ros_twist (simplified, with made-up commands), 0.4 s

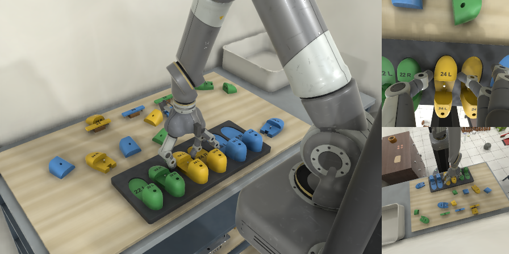R 478 30 54, 1 0 -100, 0 -100 0, 57, tips 0 -41 176, 30 109 169, 0 39 178, -30 111 168. Base. Camera -168 576 781, 60 -54 -59, -64 -76 3

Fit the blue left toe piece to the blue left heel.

twist: {linear: {x: 0.000, y: 0.000, z: 0.015}, angular: {x: 0.00, y: 0.00, z: 0.00}}
gripper: {position: 0.064}
thumb: {thumb_x: 0.000, thumb_y: -0.015, thumb_z: 0.000}
index: {index_x: 0.000, index_y: 0.024, index_z: -0.021}
middle: {middle_x: 0.000, middle_y: 0.014, middle_z: 0.000}
ring: {ring_x: 0.000, ring_y: 0.011, ring_z: -0.012}
cmd_vel: {linear: {x: 0.000, y: 0.000}, angular: {z: 0.000}}
